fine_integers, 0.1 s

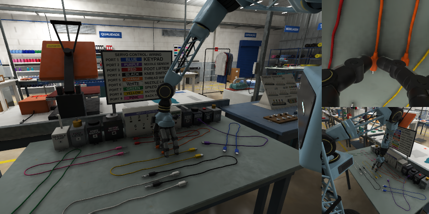R 659 -133 27, 5 15 -99, -96 27 0, 6, tips 0 -17 175, 30 99 175, 0 12 177, -30 99 174. Camera 196 412 451, 61 -73 -30, -77 -64 -1
65902,-13295,2709,-18165,24042,1336,566,0,-1709,17479,3034,9939,17451,0,1188,17696,-3034,9949,17421

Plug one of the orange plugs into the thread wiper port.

65559,-14235,5193,-17951,24195,1321,0,0,923,16124,3034,9639,17551,0,-2509,15455,-3034,9449,17621
